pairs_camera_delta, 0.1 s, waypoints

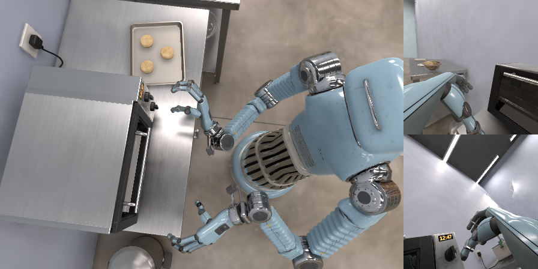R -91 -119 947, -99 -12 2, 9 -84 -53, 60, tips 17 51 128, 25 127 128, 7 127 128, -11 127 123, -27 130 107. L -52 277 877, -61 -23 76, 60 -76 25, 108, tips 16 -23 126, 25 -155 128, 6 -155 127, -11 -156 122, -28 -156 103. Camera 2092, 0 -20 -98

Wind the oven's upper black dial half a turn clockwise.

done
